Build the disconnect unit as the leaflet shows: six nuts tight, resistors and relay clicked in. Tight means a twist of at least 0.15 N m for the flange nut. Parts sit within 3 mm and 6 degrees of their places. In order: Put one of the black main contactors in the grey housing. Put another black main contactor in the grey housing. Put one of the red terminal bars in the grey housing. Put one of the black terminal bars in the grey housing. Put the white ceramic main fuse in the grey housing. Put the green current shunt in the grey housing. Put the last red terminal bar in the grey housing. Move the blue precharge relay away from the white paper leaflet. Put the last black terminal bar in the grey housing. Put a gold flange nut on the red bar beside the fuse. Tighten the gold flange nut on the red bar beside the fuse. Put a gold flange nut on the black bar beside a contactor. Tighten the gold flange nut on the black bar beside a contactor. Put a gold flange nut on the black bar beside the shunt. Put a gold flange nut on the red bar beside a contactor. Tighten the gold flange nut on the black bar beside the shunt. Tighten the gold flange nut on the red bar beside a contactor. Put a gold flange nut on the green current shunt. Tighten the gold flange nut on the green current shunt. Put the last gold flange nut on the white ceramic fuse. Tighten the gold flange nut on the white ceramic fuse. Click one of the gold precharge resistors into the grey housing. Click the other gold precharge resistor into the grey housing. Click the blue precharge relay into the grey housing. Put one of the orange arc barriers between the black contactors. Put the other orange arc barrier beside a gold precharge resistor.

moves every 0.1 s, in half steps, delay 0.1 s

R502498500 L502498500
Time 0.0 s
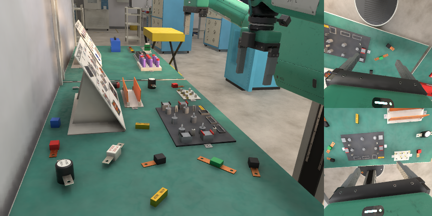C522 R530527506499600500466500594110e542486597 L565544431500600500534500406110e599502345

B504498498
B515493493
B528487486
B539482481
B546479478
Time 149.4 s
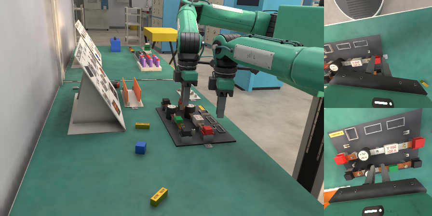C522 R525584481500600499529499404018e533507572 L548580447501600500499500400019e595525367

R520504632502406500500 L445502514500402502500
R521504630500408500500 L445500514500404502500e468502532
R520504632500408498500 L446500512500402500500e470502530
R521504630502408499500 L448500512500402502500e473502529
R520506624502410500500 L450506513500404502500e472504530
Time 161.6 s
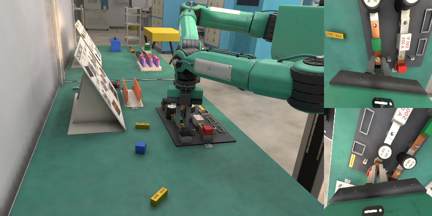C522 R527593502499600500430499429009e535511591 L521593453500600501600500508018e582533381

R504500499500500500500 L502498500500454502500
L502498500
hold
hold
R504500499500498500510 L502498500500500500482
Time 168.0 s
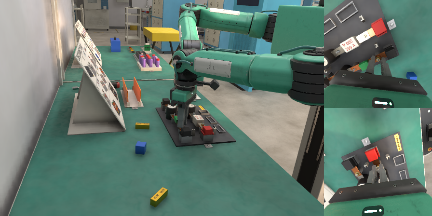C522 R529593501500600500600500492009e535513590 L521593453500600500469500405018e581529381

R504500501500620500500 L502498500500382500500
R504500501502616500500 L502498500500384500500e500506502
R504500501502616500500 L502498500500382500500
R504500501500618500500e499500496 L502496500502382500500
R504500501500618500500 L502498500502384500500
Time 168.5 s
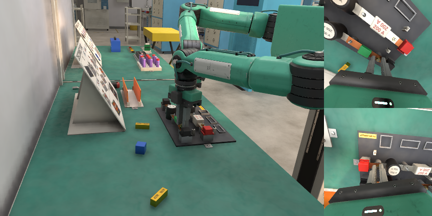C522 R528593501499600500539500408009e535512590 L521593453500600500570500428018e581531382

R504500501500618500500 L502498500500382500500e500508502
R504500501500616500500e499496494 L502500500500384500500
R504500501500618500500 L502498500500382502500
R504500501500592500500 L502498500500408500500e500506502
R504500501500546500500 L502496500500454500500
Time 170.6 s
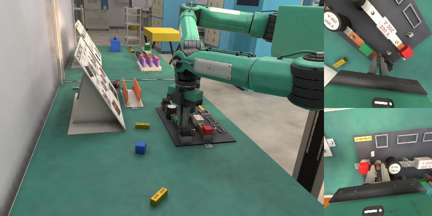C522 R529593501500600500541500409018e535512590 L521593453500600501568501426009e582531381

R502500500500382500500 L502498500498618500500e497496503
R502498500500384500500 L500498502498616500500
R502498500500384500500e499500496 L500500502500616500500e495492505
R502498500500384500500 L500500502500616500500
R502498500500382500500 L501500502500618502500
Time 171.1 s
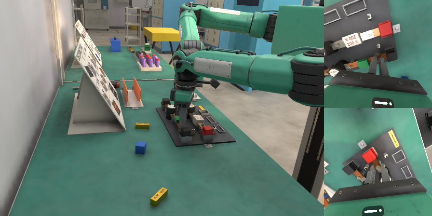C522 R529593501499600500600501494018e535512590 L521593452500600500466500406009e581530381

R501498502500380498500e499502498 L501500504500620502500e498494501
R501500502500384498500 L501500504500616500500
R502498500500382500500 L501500504500618500500
R502498500500384500500e499502496 L501500504500618500500
R501498502500382500500 L501500504500618500500
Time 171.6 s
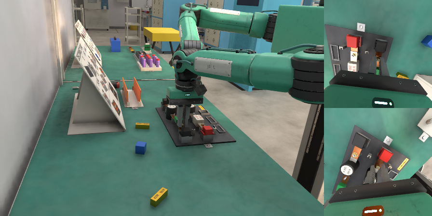C522 R529593501499600500550500587018e535513590 L521593452499600500401499488009e581528381

R501498502500384500500 L503500505500616500500e497496503
R501498502500384498500 L503500505500618500500
R502498500500382498500 L503500505500618500500e497496503
R502500500500382500500 L503500505500616500500
R502498500500382500500e499502496 L503500505500618500500
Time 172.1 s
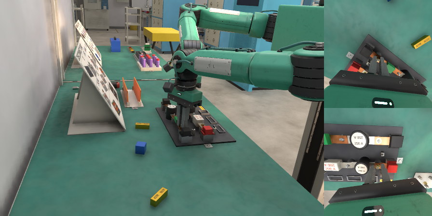C522 R529593501499600500447499585018e535513590 L521593452499600500443500582009e581527381

R502498500500384500500 L505500505500618500500
R502498500500408500500 L505500503500592500500e497498503
R502500500500454500500 L505500503500546498500
R502498500
hold
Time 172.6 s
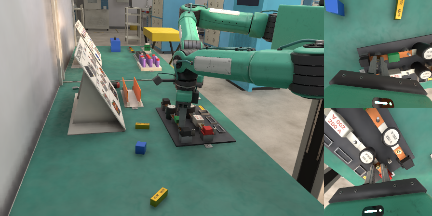C522 R529593501499600500403499526018e535513590 L521593453499600500514500599009e581526381

hold
R502498500500500500482 L505500503500500500510
L505500503500500500509
hold
hold
R504498501500526500500 L500498500502472500500
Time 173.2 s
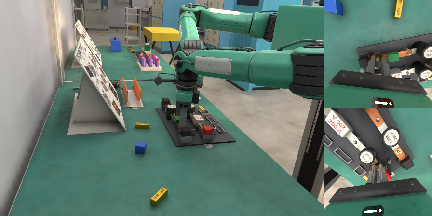C522 R529593501499600500403499526009e535513590 L521593453499600500514500599018e581526382

R504498501500572500500e500494500 L500498500502426500500
R504498501500606500500 L502498499500394500500e497502503
R504498501500616500500 L504498499500384500500
R504498501500616500500 L502496500500384500500
R504498501500618500500 L502498500502384500500e497508505
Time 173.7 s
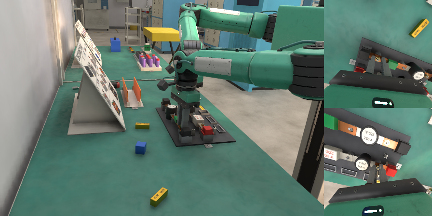C522 R529593501499600500441500581009e535513590 L521593453499600500449499586018e581527381

R504498501500618500500 L502498500502384500500
R504498501500616500500 L502498500500384500500e497506505
R504498501500618500500 L502498500500382500500
R504498501500618500500e499498496 L502498500500382500500e497506503
R504498501500618500500 L504498501500382500500
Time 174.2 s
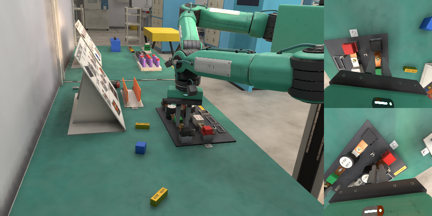C522 R529593501500600500544500590009e535513590 L521593453499600500400499494018e581528381

R504498501500616500500 L502498500500384500500e497502503
R504498501500616500500 L502498500502384500500
R504500501500616500500e499500496 L502498500502384500500
R504500501500616500500 L504498501500384500500
R504500501500618500500 L502498500500382500500e500508502
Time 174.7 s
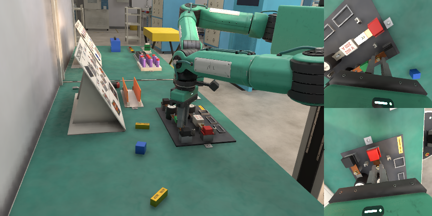C522 R529593501500600500600500502009e535512590 L521593453499600500459500409018e581529381

R504500501500618500500 L502500500502384500500
R504500501500618500500e499498496 L502498500502384500500e500504500
R504500501500618500500 L502498500500382500500
R504500501500618500500 L502496500500382500500
R504500501500616500500 L502498500500384500500
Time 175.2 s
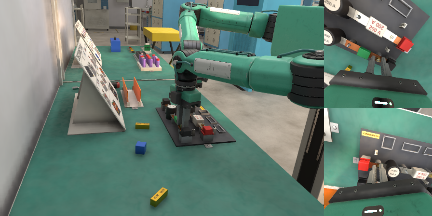C522 R529593501499600499548500412009e535512590 L521593453500600500562500422018e581531382

R504500501500616498500e499500496 L502498500500384500500e500508502
R504500501500618498500 L502498500502382500500
R504500501500618500500 L502498500501382502500e500508502
R502500500500592500500 L502500500500408500500
R504500501500546500500 L502498500500456500500
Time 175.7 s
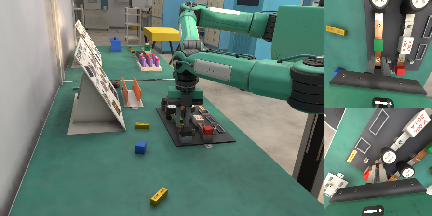C522 R529593501499600499445499417009e535512590 L521593453499600501598500519018e582534381

L502498500500488500500
hold
hold
R504500501500498500510 L502498500500500500482
R504500501500498500509
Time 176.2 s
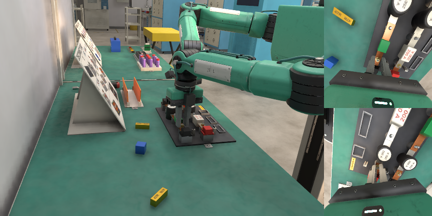C522 R529593501499600499429499430009e535512590 L521593453500600501593500538018e582534381

R502498500
R500498500500500500500
R500498500500474500500 L504498501500528500500
R502498500500428500500 L504498501500574500500
R502498500500394500500e499500498 L504498501500606500500e498488500
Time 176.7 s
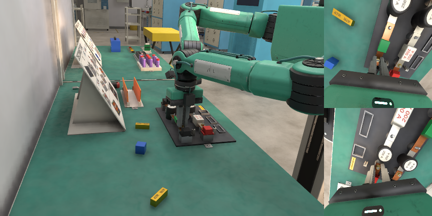C522 R529594501499600499434499425018e535512590 L521593453500600501595500531009e582534381

R502498500500384500500 L502498500500616500500
R502496500500382500500 L502498500500618500500
R502498500500382500500 L502498500500616502500
R502498500500380500500e499500496 L502498500500618502500e498492501
R502500500500382500500 L500498500500618500500
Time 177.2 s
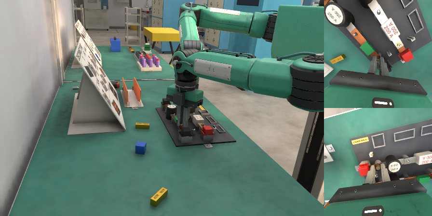C522 R529593501500600499531500405018e535513590 L521593453500600501575500434009e582532381

R502498500500384500500 L500498500500618500500
R501498502500384500500e499502498 L500498502500618502500e495490503
R500498502500384500500 L500498502500616502500
R502498500500384500500 L500498502500616502500
R502500500500382500500e499500496 L500498502500618500500
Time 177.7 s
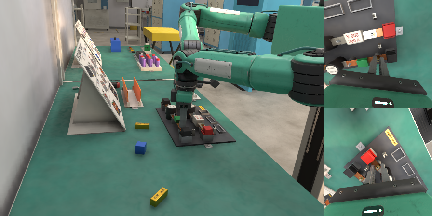C522 R529593501500600500599500484018e535512590 L521593452500600500476500403009e581530381

R501500502500384500500 L499498504500616500500
R501498502500382498500 L501498504500618502500e497494503
R502498500500382498500 L501498504500618502500
R502498500498382500500 L501498504500618500500
R501498502500384500500 L501498504500616500500e497498503
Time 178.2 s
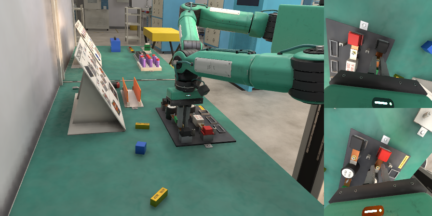C522 R529593501500600500559500581018e535512590 L521593452499600500403499477009e581528381

R501498502500384500500 L503498505500618500500
R502498500500382500500 L503498505500618500500e498492501
R502500500500382500500e499498494 L503498505500618500500
R502498500500382500500 L503498505500618500500
R502496500500382500500 L505498505500618500500
